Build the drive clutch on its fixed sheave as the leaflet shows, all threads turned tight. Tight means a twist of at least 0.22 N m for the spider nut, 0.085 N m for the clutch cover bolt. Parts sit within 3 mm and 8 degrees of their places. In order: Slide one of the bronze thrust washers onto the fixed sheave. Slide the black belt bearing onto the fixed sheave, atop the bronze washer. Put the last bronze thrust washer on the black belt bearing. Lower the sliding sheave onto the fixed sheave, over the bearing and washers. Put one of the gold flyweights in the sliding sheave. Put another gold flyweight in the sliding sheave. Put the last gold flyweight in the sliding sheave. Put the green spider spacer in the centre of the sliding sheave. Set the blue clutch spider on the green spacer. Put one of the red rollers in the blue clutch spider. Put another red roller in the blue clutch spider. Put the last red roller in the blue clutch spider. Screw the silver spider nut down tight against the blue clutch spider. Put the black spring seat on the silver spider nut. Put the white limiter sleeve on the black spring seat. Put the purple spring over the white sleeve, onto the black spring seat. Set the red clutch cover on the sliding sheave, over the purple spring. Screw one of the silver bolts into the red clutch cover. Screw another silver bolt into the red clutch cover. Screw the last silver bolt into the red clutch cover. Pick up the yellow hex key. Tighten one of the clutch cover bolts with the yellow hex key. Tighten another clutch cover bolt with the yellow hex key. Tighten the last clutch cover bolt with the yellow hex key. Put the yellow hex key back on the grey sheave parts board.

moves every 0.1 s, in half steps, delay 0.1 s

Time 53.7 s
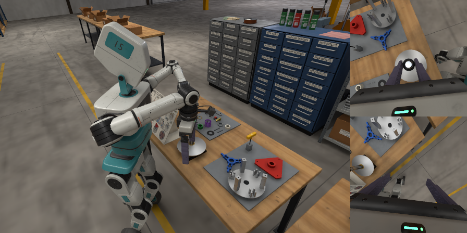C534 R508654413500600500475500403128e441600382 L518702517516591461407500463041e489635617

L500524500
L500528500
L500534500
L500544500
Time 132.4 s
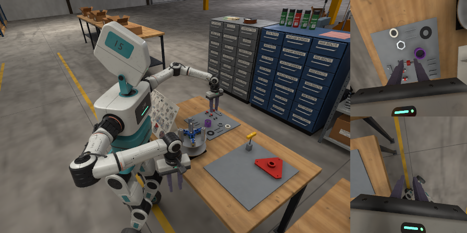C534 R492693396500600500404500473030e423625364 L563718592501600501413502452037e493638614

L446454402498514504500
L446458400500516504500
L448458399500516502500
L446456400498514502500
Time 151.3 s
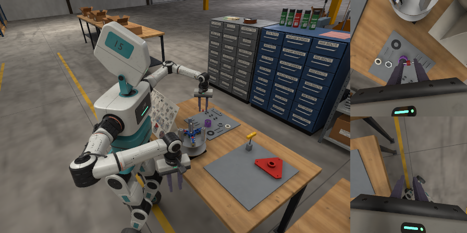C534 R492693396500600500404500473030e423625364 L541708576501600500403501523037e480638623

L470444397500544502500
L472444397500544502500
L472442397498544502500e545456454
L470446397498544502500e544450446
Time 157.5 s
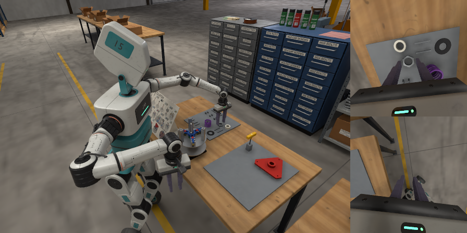C534 R492693396500600500404500473030e423625364 L579746586499600499415499447052e509651594

L500510500
hold
hold
hold
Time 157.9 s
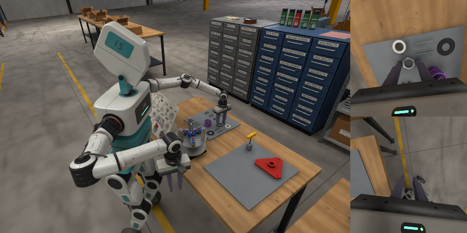C534 R492693396500600500404500473030e423625364 L579749586499600499415499447052e510653593

hold
hold
hold
L498482496
L493464493500494500500e492468517
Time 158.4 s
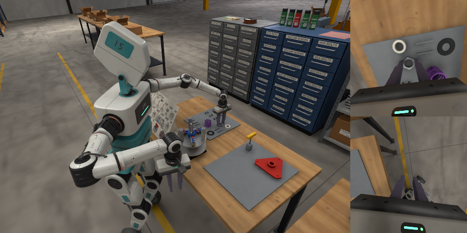C534 R492693396500600500404500473030e423625364 L579749586499600499415499447040e510653593

L479444476500478500500e482452532
Re500500500 L461432458500460500500e475444541
L445426444500448500500
L436426433500438502500
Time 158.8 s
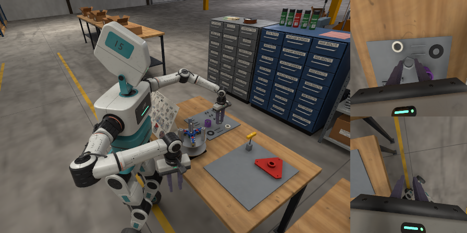C534 R492693396500600500404500473030e423625364 L574738581501600500425500434040e506644600

L431428428500434502500
L431428426498432502500
L431430426498432502500
L431430428498432502500
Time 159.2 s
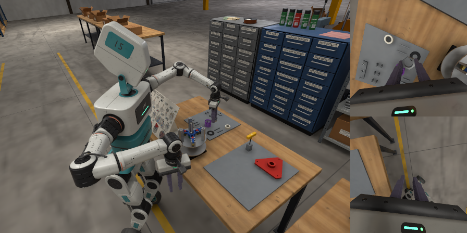C534 R492693396500600500404500473030e423625364 L560722565501600500465500406040e499634607

L431430426498432502500e492464499
L431430426498430502500e497458490
L431430426500430502500
L431428426500432502500
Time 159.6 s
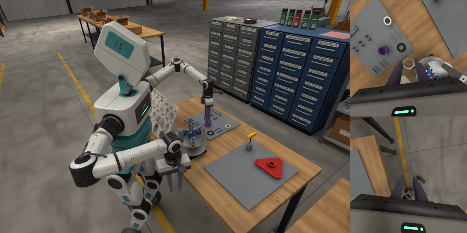C534 R492693396500600500404500473030e423625364 L544706549502600499516499401040e497626607

L431428426498432502500
L431430426498432502500
L429438424500430502500e508442453
L430452424500432502500e508440447
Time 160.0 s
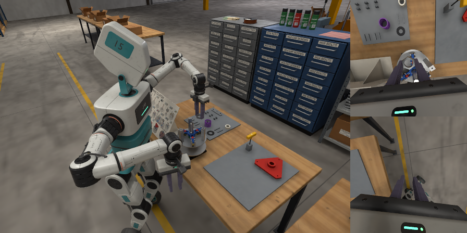C534 R492693396500600500404500473030e423625364 L529691533502600500563499423040e498617602

L445488440498446502500e509462457
L463522462498464502500
L483532480498482502500
L495522493
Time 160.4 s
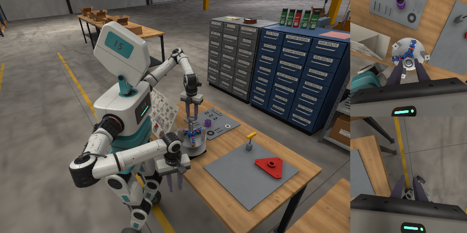C534 R492693396500600500404500473030e423625364 L517687520501600501589499454040e500608592

L500510498
hold
hold
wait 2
L502512500
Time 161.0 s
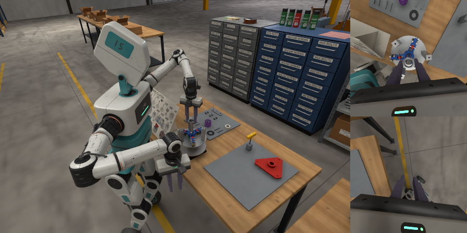C534 R492693396500600500404500473030e423625364 L517690519501600500590499456040e501609592

L502524498
L500538498
L500548500
L500556500
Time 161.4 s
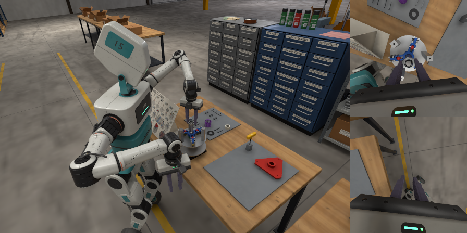C534 R492693396500600500404500473030e423625364 L517695519501600500590499456040e503611591

L500556500498500500500
L500544500
L500530500
L500520500
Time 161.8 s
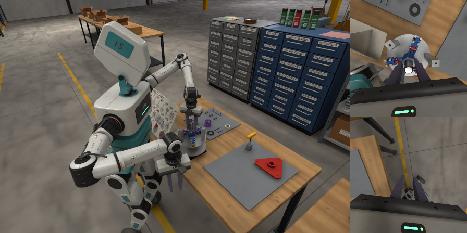C534 R492693396500600500404500473030e423625364 L517707519500600500590500456040e505616590

L500514500
L500506500
hold
hold
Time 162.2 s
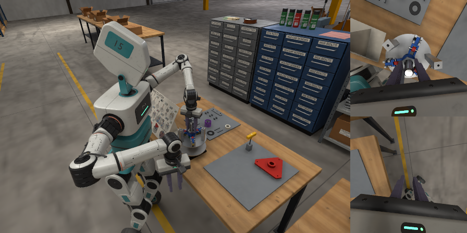C534 R492693396500600500404500473030e423625364 L517710519501600500590499456040e506617589

L500502500500548500500e500500498
L500502500500598500500
L502502500502614500500
L502502500502614500500
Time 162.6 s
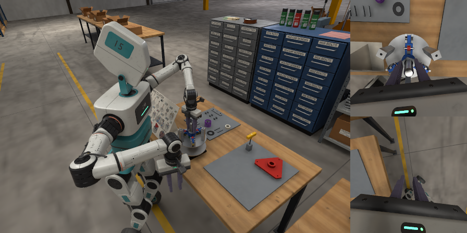C534 R492693396500600500404500473030e423625364 L517710519501600500560499420040e506617590

L500502500500614500500e502510502
L500502498500616500500
L500502498502616498500
L500502498502614498500e504510500
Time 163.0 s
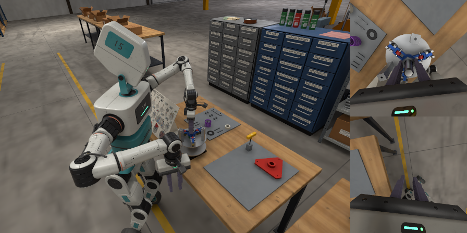C534 R492693396500600500404500473030e423625364 L517710519501600500478500402040e507620591

L500502500502614500500
L500502500502616498500
L500502500502616498500e502506498
L500502500502614498500
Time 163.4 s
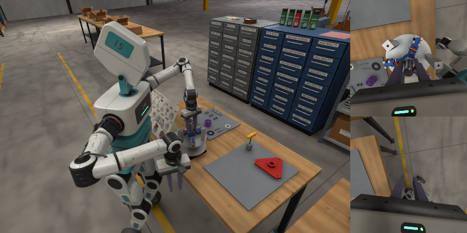C534 R492693396500600500404500473030e423625364 L517710519500600499411500454040e507623592

L500502500502614498500
L500502500502616498500e503506496
L500502500502616498500
L500502500502614498500
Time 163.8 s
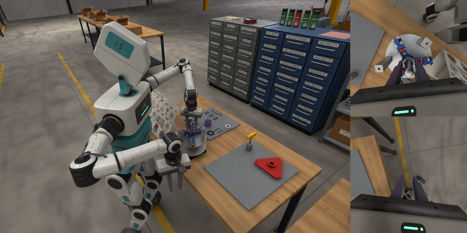C534 R492693396500600500404500473030e423625364 L517710519500600499408500539040e508625592

L500502500502614496500e502506500
L500502500500614496500
L500502500500614498500
L500500500500614498500e500504500
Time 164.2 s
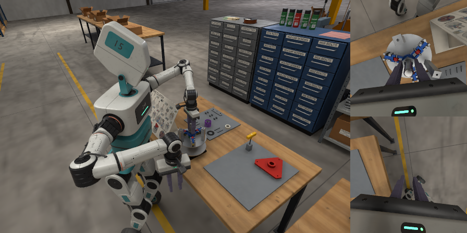C534 R492693396500600500404500473030e423625364 L517710519500600500470500595040e508627592

L500500500500614498500
L500500500500614498500
L500500500500614498500e500506502
L502500500500608498500
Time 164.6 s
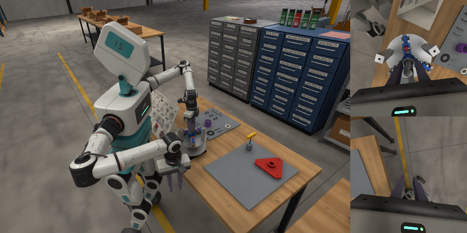C534 R492693396500600500404500473030e423625364 L517710519500600500554500584040e508628593

L500500500500566498500
L500500500500522498500
hold
hold
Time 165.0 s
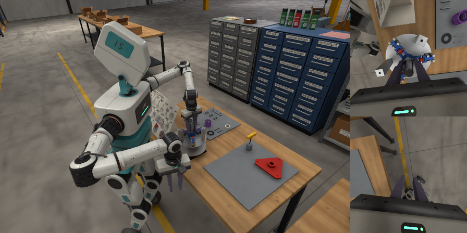C534 R492693396500600500404500473030e423625364 L517710519500600500583500556040e509629593

L500500500500500498514
hold
hold
hold
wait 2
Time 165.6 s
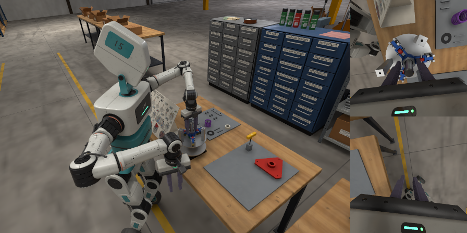C534 R492693396500600500404500473030e423625364 L517710519500600500583500556054e508629593

L502500500500492500500
L500500500500452500500
L500500500500408500500e500492496
L500500500498390500500
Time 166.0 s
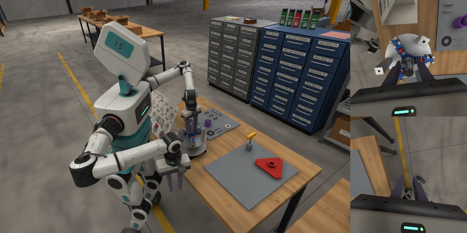C534 R492693396500600500404500473030e423625364 L517710519501600500573500568054e508629593

L500500498498386500500e498490498
L500500498498386500500
L500500500500386500500
L500500500500386500500e500490498
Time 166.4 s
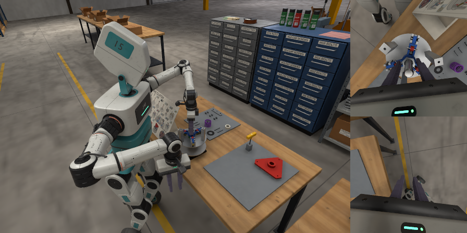C534 R492693396500600500404500473030e423625364 L517710519501600500496500600054e508627592

L500500500498386500500
L500500498498386500500
L500500500498386500500e498488496
L502500500500386500500
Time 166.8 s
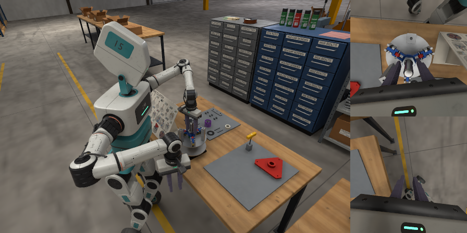C534 R492693396500600500404500473030e423625364 L517710519501600500421501561054e508626592

L500500500500386500500
L500500500498386500500
L500500500498386500500e496490502
L500500500498386500500
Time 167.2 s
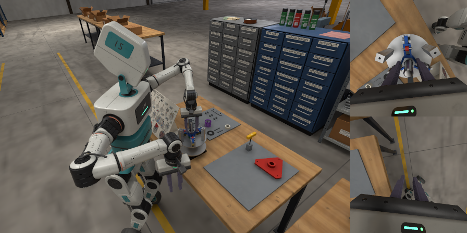C534 R492693396500600500404500473030e423625364 L517710519501600500402501479054e508624591

L500500500500386500500
L500500500500386500500e498484496
L502500500500386500500
L500500500500388500500
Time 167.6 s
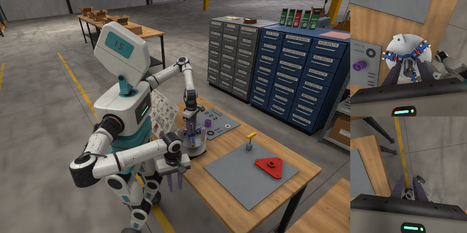C534 R492693396500600500404500473030e423625364 L517710519501600500454500411054e507621591

L500500502500388500500
L500500502498386500500e496486497
L500500500498386500500
L500500500500386500500
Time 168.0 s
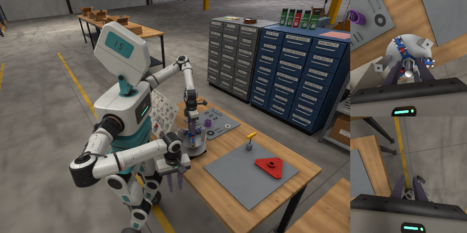C534 R492693396500600500404500473030e423625364 L517710519500600500538500407054e507619590

L500500500500394500475
L500500500500434500500
L498500500500478500500
hold
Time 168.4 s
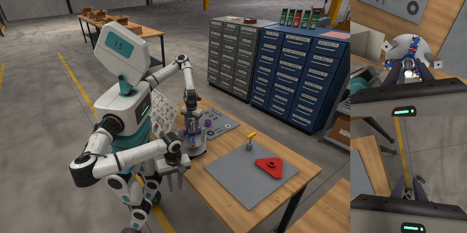C534 R492693396500600500404500473030e423625364 L517710519501600500589499455054e506617589

L500500500500500500500
hold
L500500500500508500500
L502500500500548500500e500500498
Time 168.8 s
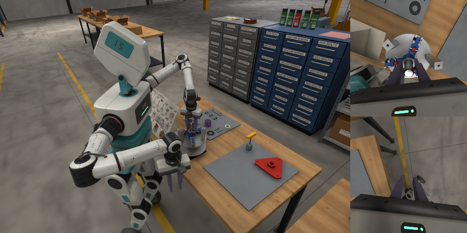C534 R492693396500600500404500473030e423625364 L517710519501600500590499456040e506617589

L502500500500592500500
L502500500502610500500
L502500500502614500500
L502500500502614500500e504508498
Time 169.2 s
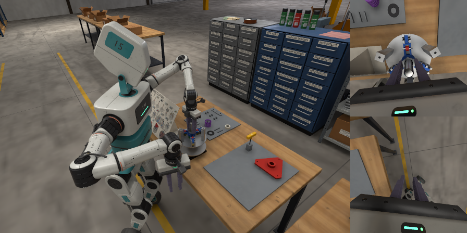C534 R492693396500600500404500473030e423625364 L517710519501600499551499414040e507619590

L502500500502614498500
L500500500502614498500
L500500500502614498500e503508496
L500500498502614498500
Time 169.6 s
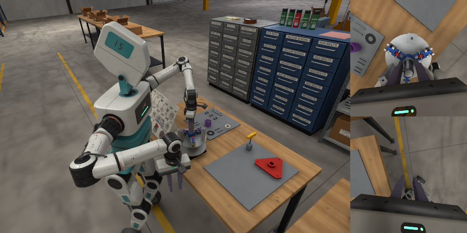C534 R492693396500600500404500473030e423625364 L517710519500600499467499405040e507622591

L500500498502614498500
L500500500502616498500e502504498
L500500500502616496500
L500500500502614496500
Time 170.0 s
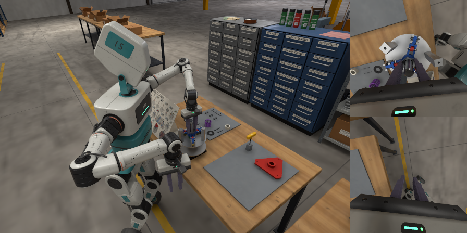C534 R492693396500600500404500473030e423625364 L517710519499600499407499464040e508623591

L500500500502614496500e502506500
L500500500500614496500
L500500500500614496500
L500500500500614498500e500504502
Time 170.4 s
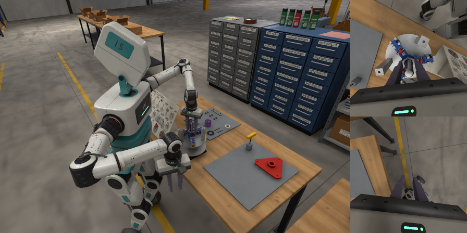C534 R492693396500600500404500473030e423625364 L517710519500600500413500549040e508626592

L500500500500614498500
L500500500500614498500
L500500500500614498500e499502506
L500500500500614498500
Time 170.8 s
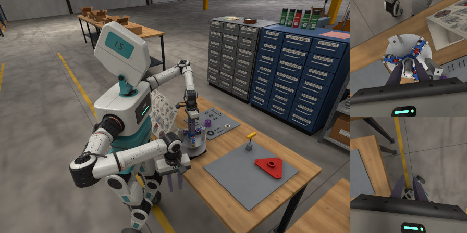C534 R492693396500600500404500473030e423625364 L517710519500600500481500598040e508627592

L500500500500614498500
L500500500500614498500
L500500500500606498500e498504504
L500500500500566498500
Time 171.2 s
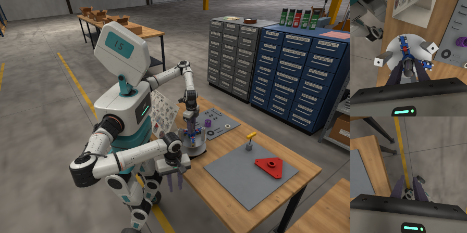C534 R492693396500600500404500473030e423625364 L517710519500600500563500578040e509629592

hold
L500500500500504498500
hold
hold
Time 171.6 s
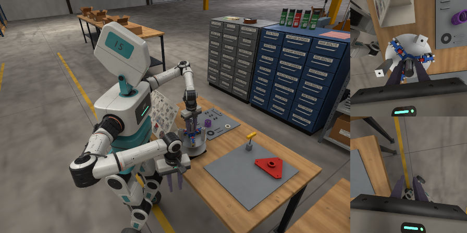C534 R492693396500600500404500473030e423625364 L517710519500600500583500556040e509629592

L500500500500500498514
hold
hold
hold
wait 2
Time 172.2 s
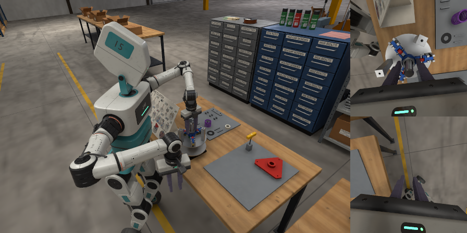C534 R492693396500600500404500473030e423625364 L517711519501600500583499556054e509629592

L502500500500492500500
L502500500498450500500
L500500500498408500500e498492500
L498500500498390500500
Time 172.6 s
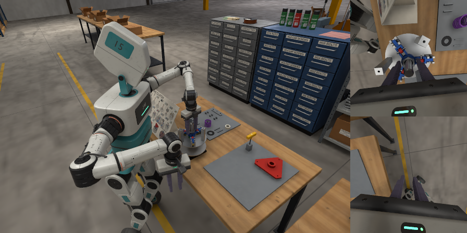C534 R492693396500600500404500473030e423625364 L517710519501600500573499568054e508629593

L498500498500386500500
L500500500500386500500e500490498
L500500500498386500500
L500500498498386500500
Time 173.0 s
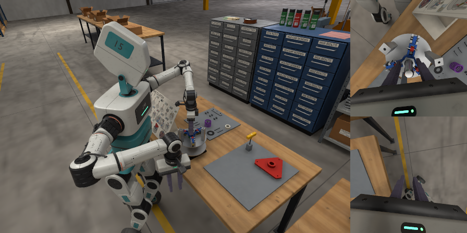C534 R492693396500600500404500473030e423625364 L517711519501600500496500600054e508627592

L500500500498386502500e498492500
L500500500498386500500
L502500498500386500500
L502500500500386500500e500490496
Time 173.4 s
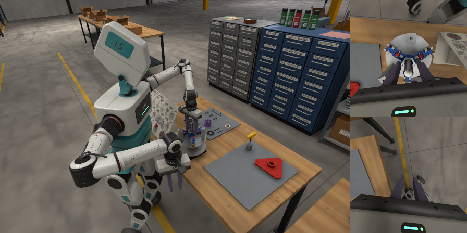C534 R492693396500600500404500473030e423625364 L517711519501600500421501561054e508626592

L500500500498386500500
L500500500498386500500
L500500500498386500500e498488496
L500500500500386500500
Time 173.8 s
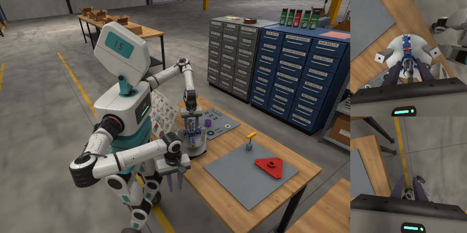C534 R492693396500600500404500473030e423625364 L517711519501600500402500479054e508624591

L500500500500386500500
L502500500500386500500
L502500502500388500500e498486496
L500500500498388498500
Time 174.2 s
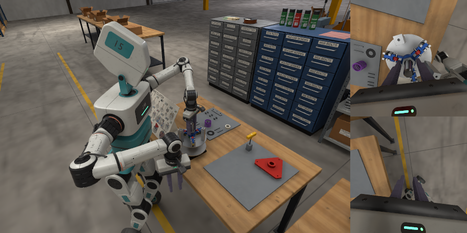C534 R492693396500600500404500473030e423625364 L517711519500600500454500411054e508622591

L498498500498386498500
L500500502500386500500e498488496
L500500500500386502500
L500500498498386500500
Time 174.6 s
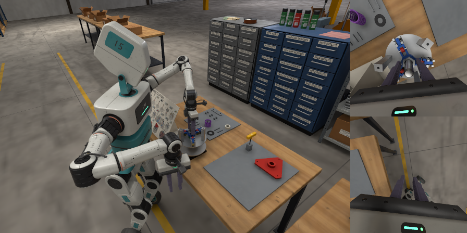C534 R492693396500600500404500473030e423625364 L517710519501600500538499407054e507619590

L500500500500394500475e497484494
L500500502500434500500
L500500500500478500500
hold
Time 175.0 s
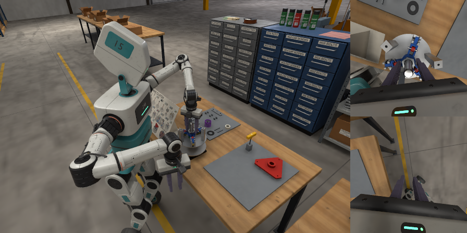C534 R492693396500600500404500473030e423625364 L517711519501600500589499455050e506617589

L500500500500500500500
hold
L500500500500508500500
L500500500500548500500
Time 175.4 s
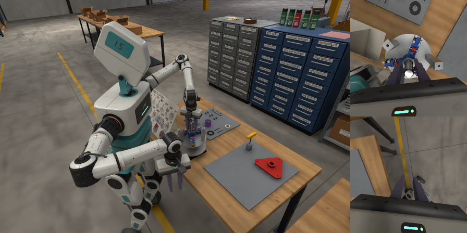C534 R492693396500600500404500473030e423625364 L517711519501600500590499456040e506617589

L502500500500592500500
L502500498500612500500e502510504
L500500498502614500500
L500500498502614500500
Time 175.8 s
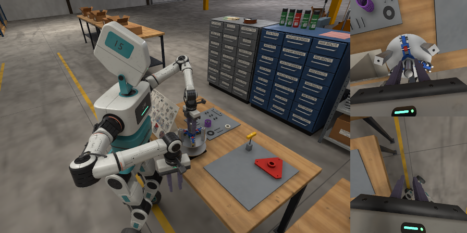C534 R492693396500600500404500473030e423625364 L517711519501600500541499409040e507619590

L500500500502614500500
L500500500502614500500e502506500
L500500500502614498500
L500500500502614498500
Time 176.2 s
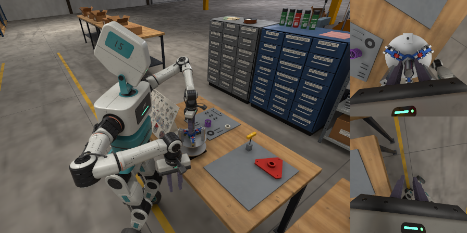C534 R492693396500600500404500473030e423625364 L517711519500600499447499415040e507622591

L500500500502614498500e503508496
L500500500502614498500
L500500500502614498500
L500500500502614498500e502504498
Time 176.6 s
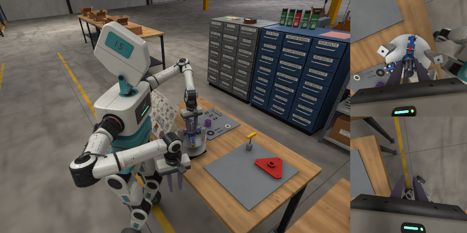C534 R492693396500600500404500473030e423625364 L517711519500600499403500475040e508624592

L500500500502614498500
L500500500502614496500
L500500500502614496500e502504500
L500500500500614496500
